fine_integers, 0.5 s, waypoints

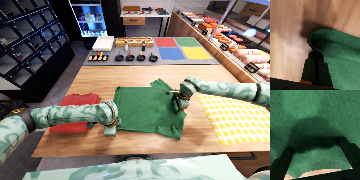R 415 -291 815, 0 0 -100, 100 -7 0, 89. L 297 95 823, -2 0 -100, 100 -6 -2, 3. Base. Head -4 52. Camera 148 -5 1351, 62 -4 -78, -7 -100 0
41549,-29059,81451,-22972,-21405,-76,8885,29689,9479,82349,-22828,-21405,222,331,0,0,0,-713,9007

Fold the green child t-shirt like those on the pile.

40587,-28489,84451,-24502,-19665,-41,7702,29712,9467,82315,-22761,-21580,166,0,16,2,-3,-712,9005
